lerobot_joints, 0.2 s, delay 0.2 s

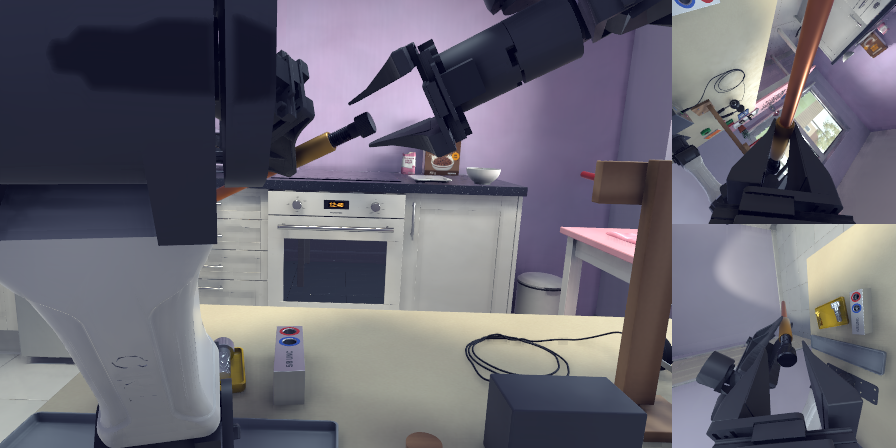R joints 65 6 88 23 82 -107, 301 167 307, 25 86 -45, 9 -48 -87, 46. L joints -15 -40 122 51 37 -91, 320 257 260, 64 -65 -41, 64 16 75, 21. Camera -198 197 288, 98 0 -19, 1 -100 3
{"right_j1.pos": 64.6, "right_j2.pos": 6.3, "right_j3.pos": 88.0, "right_j4.pos": 22.8, "right_j5.pos": 81.8, "right_j6.pos": -106.7, "right_grip.pos": 61, "left_j1.pos": -15.1, "left_j2.pos": -40.4, "left_j3.pos": 121.9, "left_j4.pos": 50.6, "left_j5.pos": 37.3, "left_j6.pos": -91.1, "left_grip.pos": 28}

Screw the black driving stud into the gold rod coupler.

{"right_j1.pos": 64.6, "right_j2.pos": 6.1, "right_j3.pos": 88.5, "right_j4.pos": 22.5, "right_j5.pos": 82.0, "right_j6.pos": -108.6, "right_grip.pos": 17, "left_j1.pos": -15.1, "left_j2.pos": -40.4, "left_j3.pos": 121.9, "left_j4.pos": 50.4, "left_j5.pos": 37.4, "left_j6.pos": -91.1, "left_grip.pos": 15}
